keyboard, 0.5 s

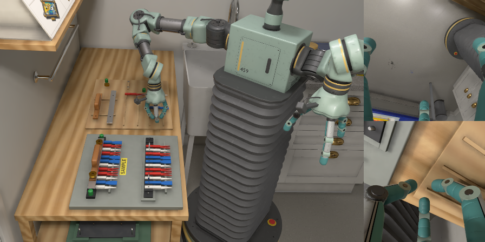R -47 944 1378, 10 99 -3, -7 3 100, 25, tips 0 -21 147, 18 10 147, -18 10 146. L 390 557 756, 0 100 0, -81 0 59, 142, tips 0 82 147, 71 -41 147, -71 -41 147. Base. Camera 1818, 4 57 82, 100 -7 0

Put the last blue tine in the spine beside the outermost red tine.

R> a5 f9 w114 i1 q1 j4
